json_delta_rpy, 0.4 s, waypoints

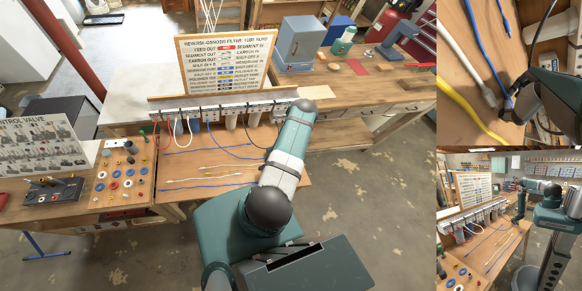R 383 -349 0, -10 -48 -87, 98 -22 0, 5, tips 17 28 107, 19 52 108, 6 44 73. Base. Head -18 58. Camera 5 152 980, 50 -16 -85, -31 -95 0

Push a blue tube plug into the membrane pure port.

{"arm": {"position": {"x": -0.2, "y": 0.1, "z": -1.5}, "rotation": {"roll": 0.0, "pitch": 0.1, "yaw": 0.0}, "grip": 0.00, "thumb": {"thumb_x": 2.4, "thumb_y": 21.9, "thumb_z": -10.6}, "index": {"index_x": 3.8, "index_y": -19.0, "index_z": -13.4}, "middle": {"middle_x": 0.0, "middle_y": 0.1, "middle_z": -4.2}}}
